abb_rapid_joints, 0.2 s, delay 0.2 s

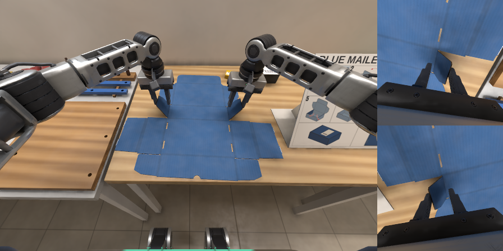R joints 70 31 -73 73 75 -89 41, 539 -183 69, 0 7 -100, 5 100 7, 40. L joints 74 18 -77 62 76 -87 39, 554 102 69, 0 -7 -100, 6 100 -7, 40. Torso joints 407. Base. Head 0 52. Camera 115 0 474, 62 0 -79, 0 -100 0
T_ROB_R: MoveAbsJ [70.2,31.3,-72.6,72.6,74.8,-88.7,41.3], vmax, fine, tool0;
T_ROB_R: g_MoveTo 40.2;
T_ROB_L: MoveAbsJ [73.8,18.0,-76.9,62.1,75.6,-87.2,39.1], vmax, fine, tool0;
T_ROB_L: g_MoveTo 39.8;
Set_torso [407.5];
Set_base [0.0,0.0,0.0];
Set_head [0.0,51.9];

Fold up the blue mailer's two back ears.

T_ROB_R: MoveAbsJ [71.5,26.5,-72.9,70.9,77.4,-87.1,44.3], vmax, fine, tool0;
T_ROB_R: g_MoveTo 40.0;
T_ROB_L: MoveAbsJ [73.8,13.2,-75.1,60.3,76.7,-86.0,41.5], vmax, fine, tool0;
T_ROB_L: g_MoveTo 39.7;
